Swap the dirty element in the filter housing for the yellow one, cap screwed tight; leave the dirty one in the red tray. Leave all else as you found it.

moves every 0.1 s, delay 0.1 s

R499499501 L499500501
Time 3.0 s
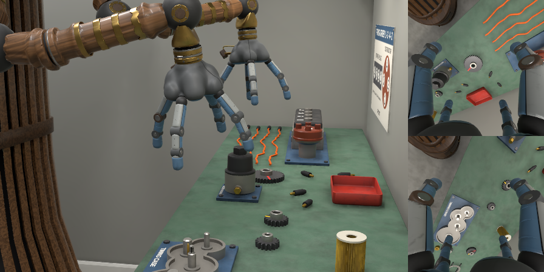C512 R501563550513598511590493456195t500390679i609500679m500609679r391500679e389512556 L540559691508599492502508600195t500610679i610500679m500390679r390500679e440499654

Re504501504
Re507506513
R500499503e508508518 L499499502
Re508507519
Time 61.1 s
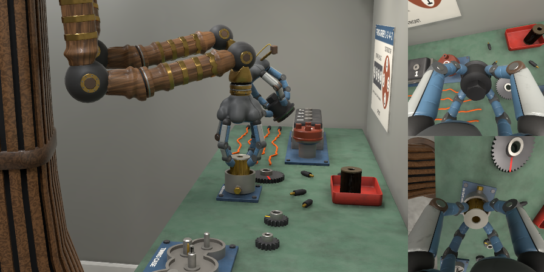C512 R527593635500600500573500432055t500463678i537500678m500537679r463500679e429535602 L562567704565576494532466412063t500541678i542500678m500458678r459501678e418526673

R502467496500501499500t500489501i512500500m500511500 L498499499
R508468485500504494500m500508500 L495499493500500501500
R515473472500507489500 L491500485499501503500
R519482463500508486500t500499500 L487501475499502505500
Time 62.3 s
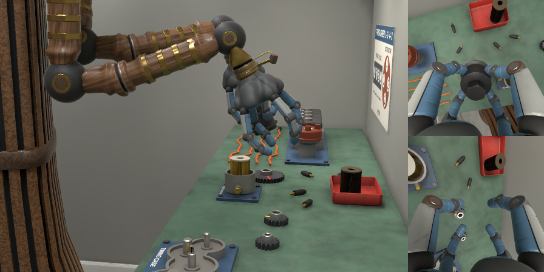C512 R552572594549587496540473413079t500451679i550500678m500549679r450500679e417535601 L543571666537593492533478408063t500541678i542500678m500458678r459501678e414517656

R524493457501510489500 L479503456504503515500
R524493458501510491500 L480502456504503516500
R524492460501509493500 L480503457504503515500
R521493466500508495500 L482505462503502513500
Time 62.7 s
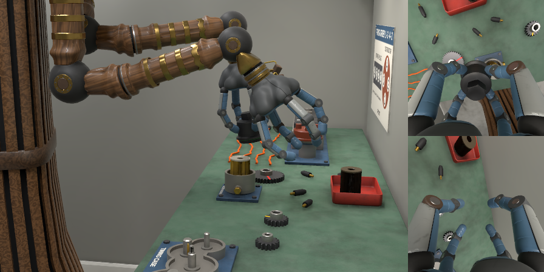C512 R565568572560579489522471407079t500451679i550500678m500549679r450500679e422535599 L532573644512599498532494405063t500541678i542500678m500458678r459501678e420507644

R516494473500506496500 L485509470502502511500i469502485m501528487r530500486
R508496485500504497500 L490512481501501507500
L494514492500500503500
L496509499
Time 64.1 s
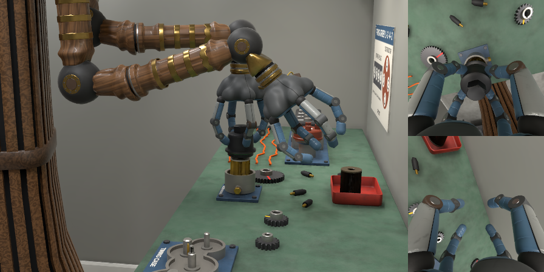C512 R570567565563577486515470406079t500451679i550500678m500549679r450500679e426535598 L528579635500600500531500405063t500541678i542500678m500458678r459501678e423504641

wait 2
L499500501
L498502501
L498504501
L498504501
L499504501
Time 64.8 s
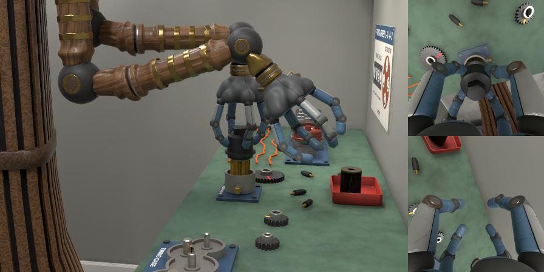C512 R570567565563577486515470406079t500451679i550500678m500549679r450500679e426535598 L528581635500600500531500405063t500541678i542500678m500458678r459501678e423504642

L499504501
L499504501
L499504501
L499504501
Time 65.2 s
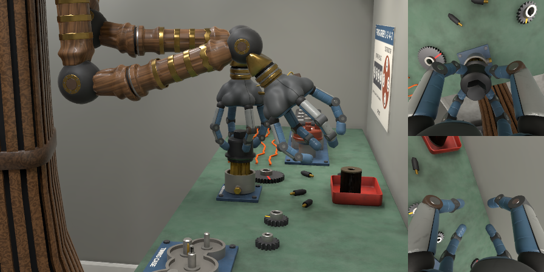C512 R570567565563577486515470406079t500451679i550500678m500549679r450500679e426535598 L528583635500600500531500405063t500541678i542500678m500458678r459501678e423505642

L498505501
L498505501
L499504501
L499504501
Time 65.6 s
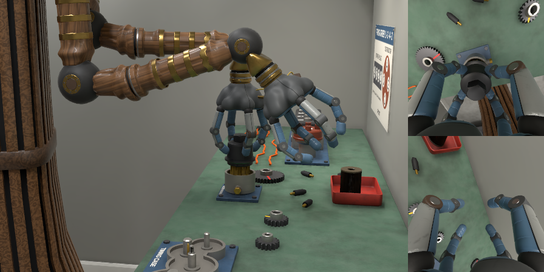C512 R570567565563577486515470406079t500451679i550500678m500549679r450500679e426535598 L528586635500600500531500405063t500541678i542500678m500458678r459501678e423505643

L499504501
L499504501
L499504500
L499504501
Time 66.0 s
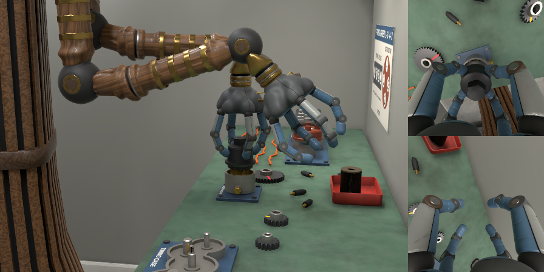C512 R570567565563577486515470406079t500451679i550500678m500549679r450500679e426535598 L528589635500600500531500405063t500541678i542500678m500458678r459500678e424506644

L499504501
L498504501
L498505501
L499505501
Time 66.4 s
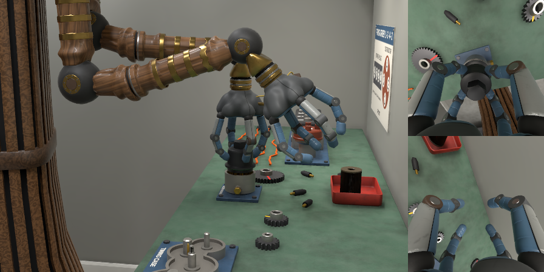C512 R570567565563577486515470406079t500451679i550500678m500549679r450500679e426535598 L528591635500600500531500405063t500541678i542500678m500458678r459500678e424506644

L499504501
L499503501t501479490r530502486
hold
hold
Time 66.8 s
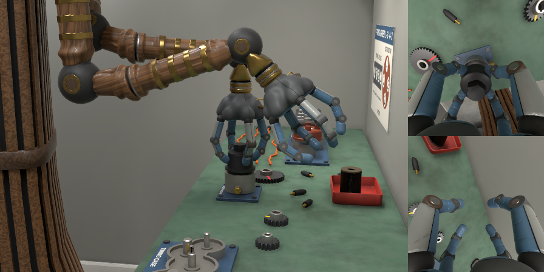C512 R570567565563576486515470406079t500451679i550500678m500549679r450500679e426535598 L528592635500600500531500405063t500541678i542500678m500458678r459501678e424507645

R499499501 L499500500500506500500
L499500500500514500500
L499500500500524500500
L499500500500533500500
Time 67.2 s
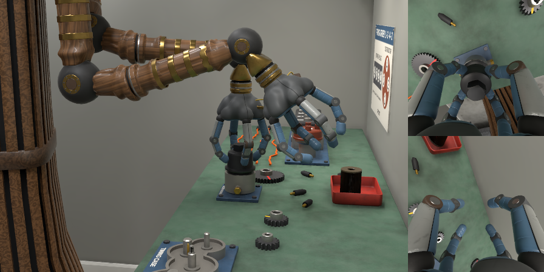C512 R570567565563577486515470406079t500451679i550500678m500549679r450500679e426535598 L528592635500600500511500401063t500541678i541500678m499458678r459501678e425509647

L499500501499542500500
L499500501499549500500
L499500500500551500500
L499500500500551500500e504511518
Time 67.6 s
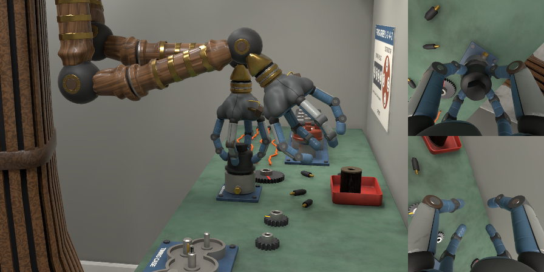C512 R570567565563577486515470406079t500451679i550500678m500549679r450500679e426535598 L528592635500600500452500412063t500542678i541500678m499459678r458501678e425513654

L498500500499552500500
L499500501499552500500
L499500501499551500500
L499501501499551500500e506506514
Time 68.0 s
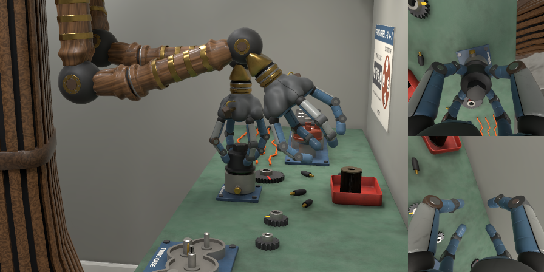C512 R570567565563577486515470406079t500451679i550500678m500549679r450500679e426535598 L528593635500600500402500481063t500542678i541500678m499459678r458501678e427520665

L499500500500551500500t501479491r530500486
L498500500500551500500
L499500501499551500500
L499500501499551500500e506504511
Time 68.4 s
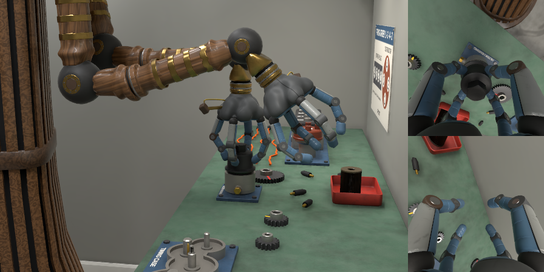C512 R570567565563577486515470406079t500451679i550500678m500549679r450500679e426535598 L528593635500600500412500548063t500542678i541500678m499459678r458501678e429522670

L499500501500551500500
L499500500500551500500
L499500501500550500500
L499500501500549500500e505501507
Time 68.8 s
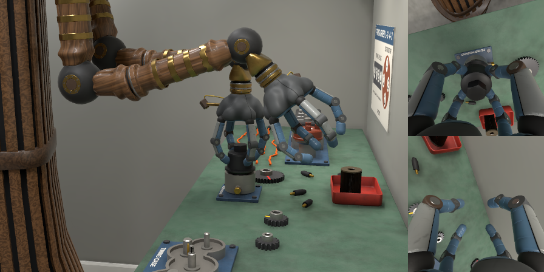C512 R570567565563576486515470406079t500451679i550500678m500549679r450500679e426535598 L528593635500600500481500598063t500542678i541500678m499459678r458501678e432524677

L499500501500549500500
L499500501500549500500t501479491i470503486
L499500501500548500500
L499501501500548500500t501481492i473502488m502525489r527500488e504500504
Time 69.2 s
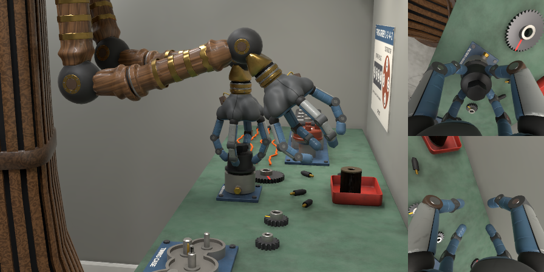C512 R570567565563576486515470406079t500451679i550500678m500549679r450500679e426535598 L528593635500600500545500589063t500542678i541501678m499459678r458501678e433525680

L499501501500544500500t500491497i487501496m501512496r513500496
L499501501500536500500t500501500i499500500m499500500r500500501
L499501501500525500500t500501500i501500500m499499500r499500500
L499501501500514500500t500501500i501500500m500498500r498500500
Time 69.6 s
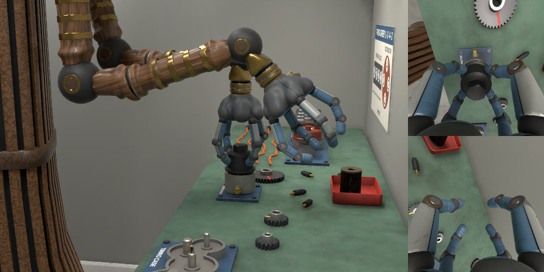C512 R570567565563576486515470406079t500451679i550500678m500549679r450500679e426535598 L527593635500600500590500545067t500544678i543501679m499457678r457501679e434526683

L499499501500503500500t500501500i501500500m500498500r498500500
L499497501500496500500t500503500i503500500m500496500r497500500
L499497501500486500500t500511500i511500500m500490500r488499500
L500497501499475500500t500511500r490499499
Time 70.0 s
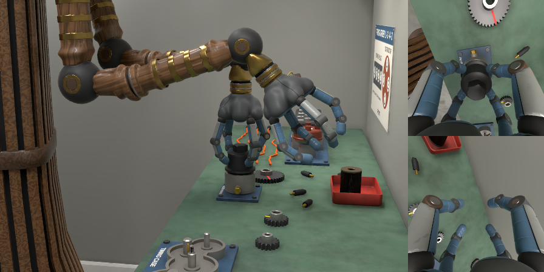C512 R570567565563577486515470406079t500451679i550500678m500549679r450500679e426535598 L527593635500600500587500549075t500548678i547501679m499453678r453501679e434526682

L500498501499463500500t500507501m501493501r493499500e498498492
L499499501500455500500
L498499500501451500500
L499499501501450500500m500499500
